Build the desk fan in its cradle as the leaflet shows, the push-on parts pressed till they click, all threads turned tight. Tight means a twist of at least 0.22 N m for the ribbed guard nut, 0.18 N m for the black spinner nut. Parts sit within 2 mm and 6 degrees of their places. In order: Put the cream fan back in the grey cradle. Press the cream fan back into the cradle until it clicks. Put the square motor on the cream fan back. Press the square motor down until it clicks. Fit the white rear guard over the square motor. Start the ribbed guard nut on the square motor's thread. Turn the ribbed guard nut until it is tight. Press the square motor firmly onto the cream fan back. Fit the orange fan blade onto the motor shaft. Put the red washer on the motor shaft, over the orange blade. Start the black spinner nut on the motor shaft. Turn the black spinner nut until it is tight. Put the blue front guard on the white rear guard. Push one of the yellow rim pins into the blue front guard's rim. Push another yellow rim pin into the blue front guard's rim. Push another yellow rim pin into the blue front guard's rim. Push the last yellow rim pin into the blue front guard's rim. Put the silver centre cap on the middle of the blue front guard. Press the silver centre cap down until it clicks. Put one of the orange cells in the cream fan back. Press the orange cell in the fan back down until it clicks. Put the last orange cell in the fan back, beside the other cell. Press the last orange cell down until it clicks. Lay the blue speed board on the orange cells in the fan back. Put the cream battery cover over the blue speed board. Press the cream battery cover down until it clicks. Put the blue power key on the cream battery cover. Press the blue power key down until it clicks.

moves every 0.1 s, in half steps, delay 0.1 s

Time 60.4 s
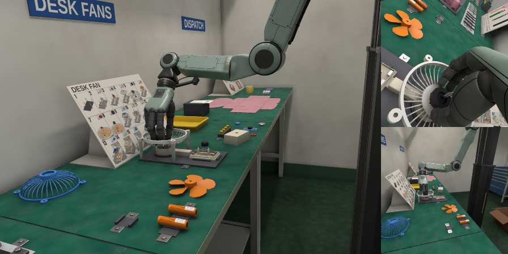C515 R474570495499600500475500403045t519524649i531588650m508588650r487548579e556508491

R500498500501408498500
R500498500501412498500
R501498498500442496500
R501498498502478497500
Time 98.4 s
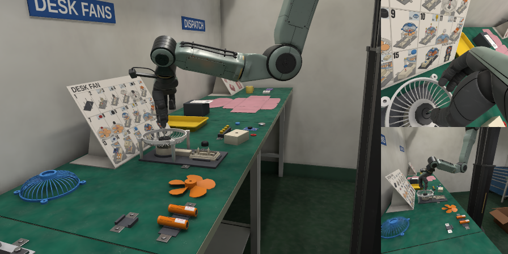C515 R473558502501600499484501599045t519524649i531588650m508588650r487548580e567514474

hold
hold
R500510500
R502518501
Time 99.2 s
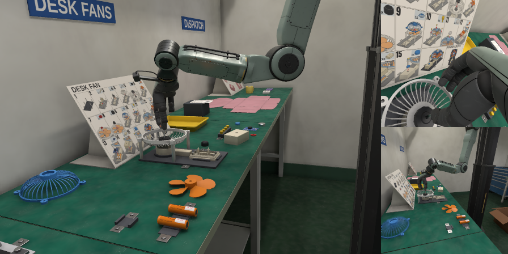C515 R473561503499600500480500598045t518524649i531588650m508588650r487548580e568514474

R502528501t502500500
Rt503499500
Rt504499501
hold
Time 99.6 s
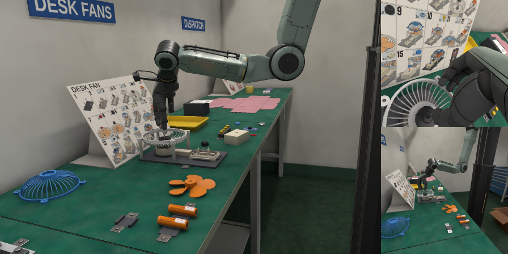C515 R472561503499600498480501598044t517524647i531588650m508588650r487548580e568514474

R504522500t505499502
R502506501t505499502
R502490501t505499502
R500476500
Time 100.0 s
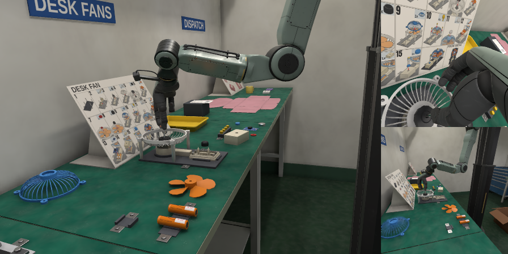C515 R473560503500600499480501598045t521524649i531588650m508588650r487548580e568514474

R500468500t501500500
R501476498t498500499
R501492498500500500500t497500499
hold
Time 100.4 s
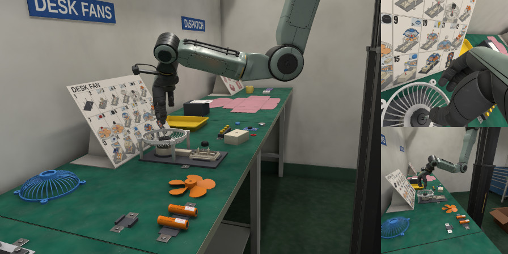C515 R473556503500600500480500598045t521524649i531588650m508588650r487548580e568514474

R499502502
hold
hold
Rt500499500i500502501m500499500
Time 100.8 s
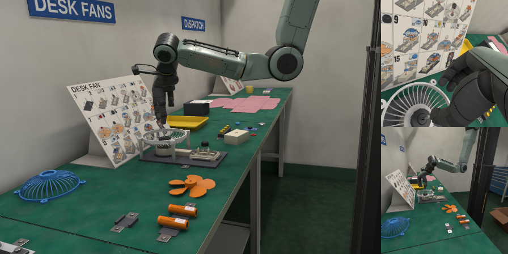C515 R473556503500600500480500598045t520524649i531588650m508588650r487548580e568514474

Rt500492501i498511502m499488494
Rt500479502i495522502m498474476
Rt500473501i494530499m499468454
Rt500473497i493525496m501479450
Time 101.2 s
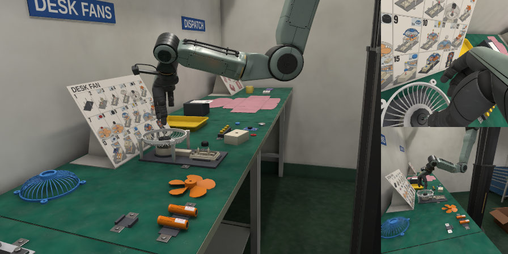C515 R473556503500600500480500598068t519499650i525617651m507555612r487548580e568514474

Ri494513496m501492468
Rm501498490
Rm500500497
hold
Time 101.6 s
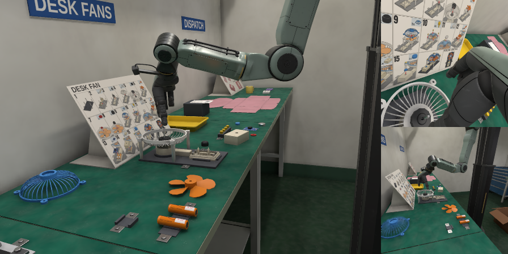C515 R473556503500600500480500598079t519487647i520620650m508552590r487548580e568514474

hold
R507484481500496500500t500508501i499498500m500500499
R515474460500490500500t500512501i499495500
R524492433500484500500t500513501i500493499
R531514414500478500500t500511500i500496498
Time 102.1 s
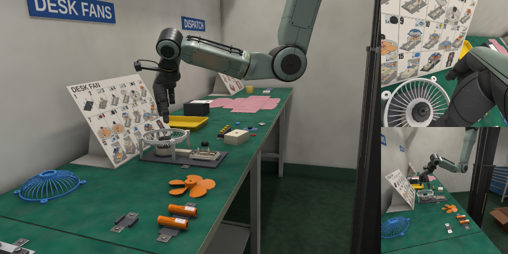C515 R476553495500600500473500596064t520499649i520612652m508552590r487548580e572515472

R537526405500476500500t500511500
R537526405498476499500t500510498i500496499
R535526404498476499500t500510492i500493500
R534526406498476499500t502511484i500490495
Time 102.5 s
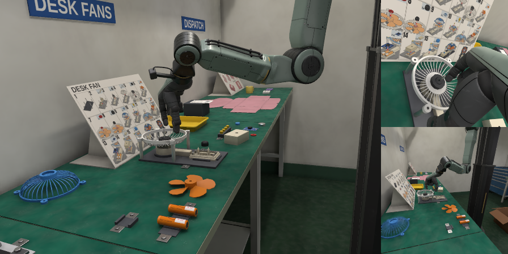C515 R485559471500600501454499589044t520515644i520604650m508552590r487548580e583516471

R535528404498476499500t502509483i500490490
R535528404497474501500t501504490i501491485
R535526404497474501500t501505495i502492486
R535526404498476499500i500499500
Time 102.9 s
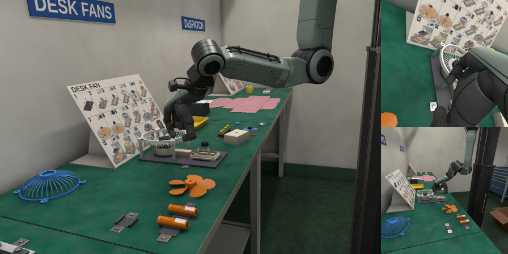C515 R493565450499600501438499578028t522524629i521590633m508552590r487548580e589517471

R533530408497476498500t501508497i500497504m500500498r500500498
R530534415497478498500t499500500i501498497m501500500r500500501
R521542443498486499500t499499501i501498493r500500501
R509544470497492501500t500498501i501500495m500500501r500500501
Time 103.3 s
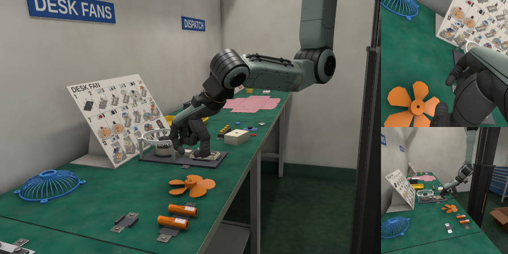C515 R498572436500600502429499570025t522526629i522588632m508552589r487548580e590517471

R502530489t501501500i500501501
R501510498t501507498i501495499m500500497r500500497
R500500500498500499500t500499500i500498499m500501500r500500499
Rm500500501r500500501
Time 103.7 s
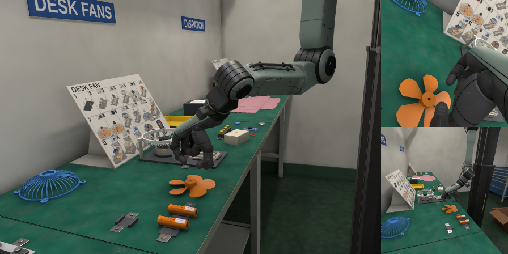C515 R498575434500600500428500569022t522528628i522586631m508553588r487548578e590517471

R498502499
R494520494r500500501
R492536490
R493544489
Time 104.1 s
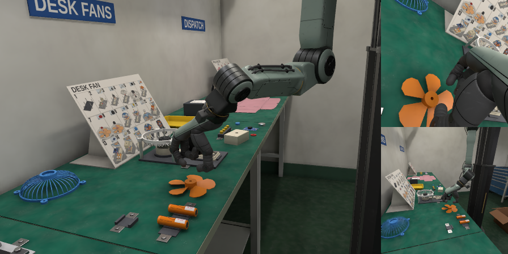C515 R497581433500600500428500569025t522525629i522587631m508552590r487548580e589517470

R495544492
R499534497
R500522500
R500512500
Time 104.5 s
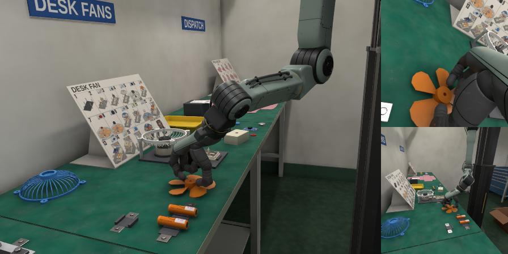C515 R497588432500600500427500569025t522525629i522587630m508552590r487548580e587517468

hold
hold
Rt500503500i500496500
Rt500505500i500495500
hold
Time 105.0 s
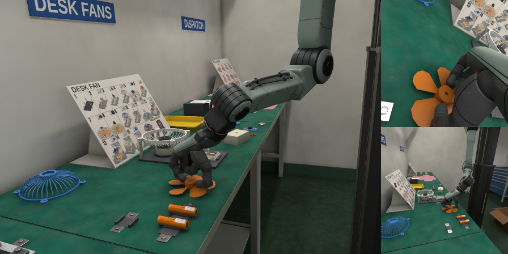C515 R497588432500600500428500569021t522528628i523584630m508552590r487548580e587517468

Ri501495500
Rt500502500i501495500
Rt500502500i501495500
Rt500503500i500501500
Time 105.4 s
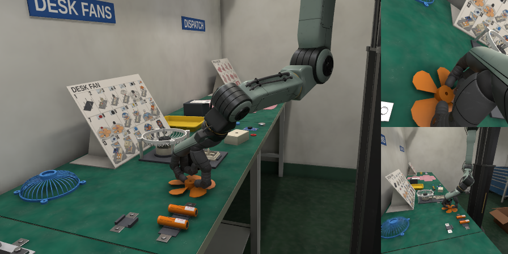C515 R497588432500600500428500569016t522531628i523580630m508552590r487548580e587517468

Rt500503500i500501500
Rt500503500
Rt500499500
Rt500501500i500497500m500500498r500500498
Ri500496499m500499496r500500496
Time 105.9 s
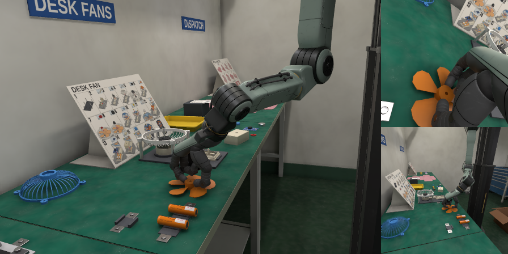C515 R497588432500600500428500569013t522533628i523579630m508552589r487548579e587517468

Rt500502500
Rt500503499i500496499m500500496r500500496
Rm500500496r500500497
Rm500500496r500500497
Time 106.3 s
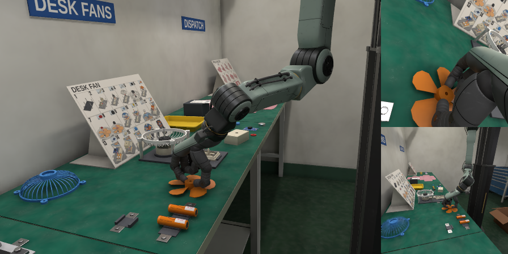C515 R497588432500600500428500569012t522534628i523578630m508552583r487549574e587517468

Rm500500496r500501497
R500496500
R500486500m500501497r500501497
R499472502
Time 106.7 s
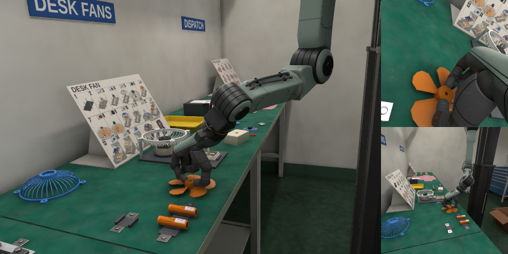C515 R497586432500600500428500569012t522534628i523578630m508553579r487550570e587517468

R500456504
R494440517500498500500
R487426537500494500500
R480432560500490500500
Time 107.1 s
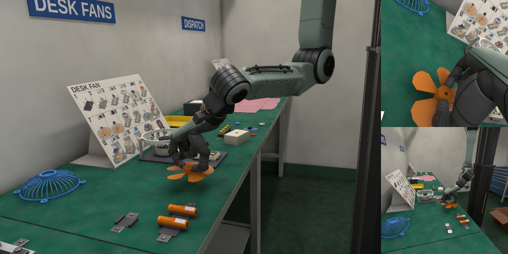C515 R495572438500600499425500566012t522534628i523578630m508553578r487550570e590517471

R472450581500488500500
R468466595500486500500
R466472599502484501500
R466476599502484501500
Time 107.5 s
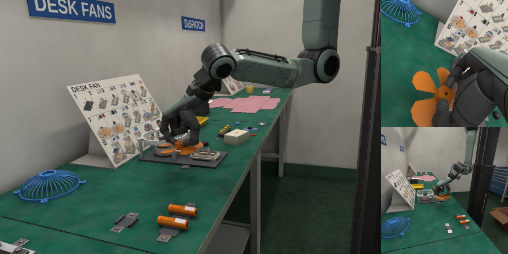C515 R489565456501600499419501559012t522534628i523578630m508553578r487550570e595517474

R466476599502484501500
R465476600502484501500
R465476600502484501500
R463476599501484503500
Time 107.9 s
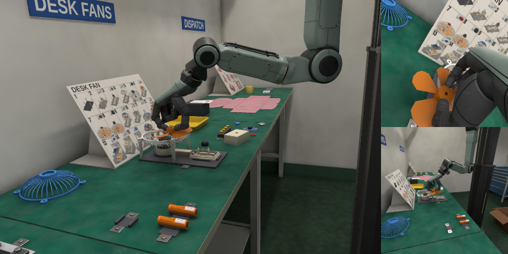C515 R480559480501600499411501547012t522534628i523578630m508553578r487550570e594517474

R464480598501484503500
R473496579502488501500
R483520551502494501500
R492530525502498501500
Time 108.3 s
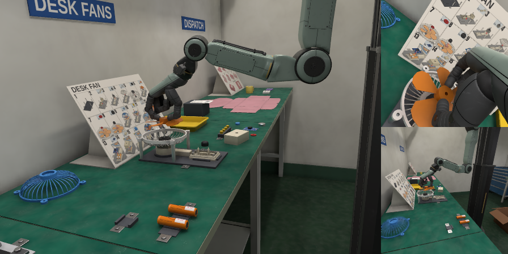C515 R475559494501600499408501540012t522534628i523578630m508553578r487550570e588517474

R498516508
hold
R501500498502500501500
hold
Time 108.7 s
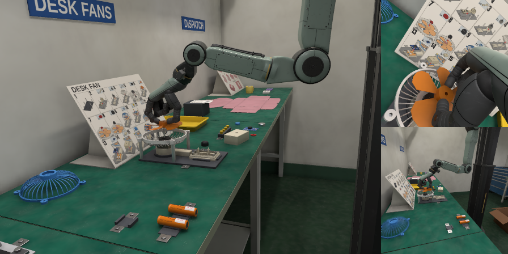C515 R475561496500600500408500539012t522534628i523578630m508553578r487550570e588517474

R500504500
R497510501
R497514501499502502500
R500512500
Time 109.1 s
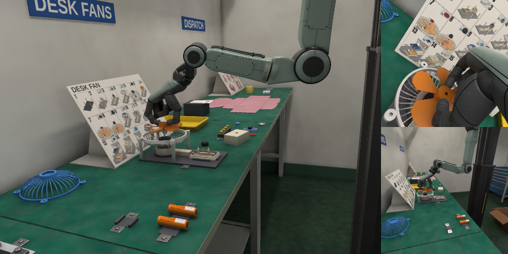C515 R474563496500600499408500540012t522534628i523578630m508553578r487550570e588517474

R502510501500500500500
R500504500
hold
hold
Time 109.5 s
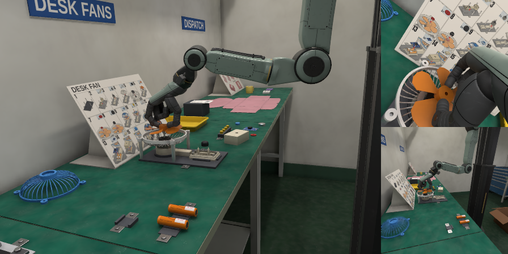C515 R474564496500600499408500540012t522534628i523578630m508553578r487550570e589517474

hold
R500508500
R500516500497500501500
R500520500
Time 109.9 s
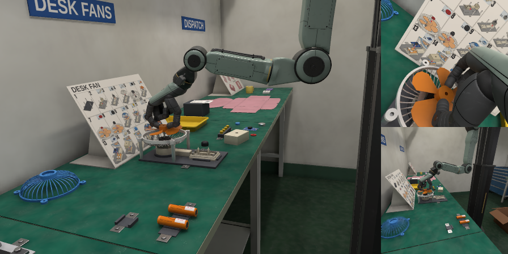C515 R474566496499600498408500540012t522534628i523578630m508553578r487550570e589517474

R500520500
R500518500499500502500
R500518500497500501500
hold
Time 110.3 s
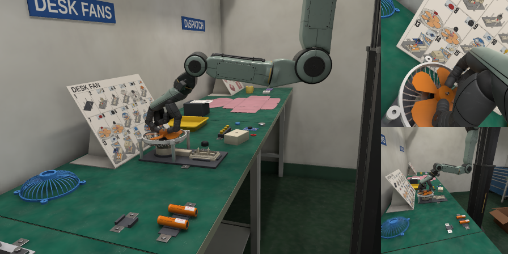C515 R474570496499600497408500540012t522534628i523579630m508553578r487550570e589517474

R500502500
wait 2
Rt500501500i500498499r500501500
Rt500499500i500499500r500500501
Ri500501500r500499500
